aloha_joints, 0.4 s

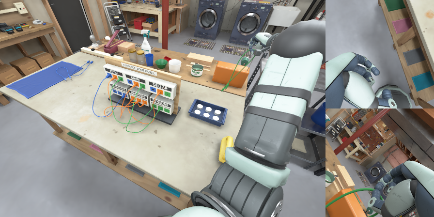R joints 156 37 -85 68 -53 7 0, 375 -765 416, 44 -32 -84, 69 -48 55, 0, tips 15 31 91, 16 42 92, 5 38 52, -8 36 47. L joints 165 28 -20 95 -16 -61 41, 459 326 346, -20 -79 -57, -58 -37 72, 20, tips 14 -17 90, 14 -62 91, 5 -37 62, -8 -34 55. Torso joints 827. Base. Head -37 46. Camera 117 -51 681, 55 -42 -72, -61 -79 0
[2.876, 0.486, -0.357, 1.649, -0.271, -1.064, 0.712, 0.24, 0.014, -0.017, 0.090, 0.014, -0.062, 0.091, 0.005, -0.037, 0.062, -0.008, -0.034, 0.055, 2.717, 0.645, -1.477, 1.184, -0.932, 0.118, -0.005, 0.00, 0.015, 0.031, 0.091, 0.016, 0.042, 0.092, 0.005, 0.038, 0.052, -0.008, 0.036, 0.047, 0.827, 0.000, 0.000, 0.000, -0.654, 0.801]

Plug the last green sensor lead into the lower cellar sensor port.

[2.878, 0.487, -0.357, 1.650, -0.271, -1.064, 0.712, 0.25, 0.013, -0.017, 0.090, 0.013, -0.062, 0.091, 0.005, -0.037, 0.062, -0.008, -0.034, 0.055, 2.704, 0.454, -1.623, 1.473, -1.166, 0.127, -0.114, 0.00, 0.016, 0.039, 0.087, 0.018, 0.035, 0.087, 0.005, 0.038, 0.053, -0.008, 0.036, 0.047, 0.827, 0.000, 0.000, 0.000, -0.653, 0.801]
